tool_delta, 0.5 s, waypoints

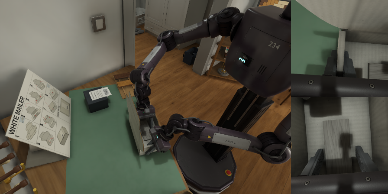R 42 731 504, 11 92 -37, -95 -1 -31, 62. L 55 723 373, -52 84 -16, -30 0 95, 9. Base. Camera 1529, 4 70 71, 100 -6 0

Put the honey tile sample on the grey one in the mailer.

R498490420495498508501 L501500500500502500498 B500500500
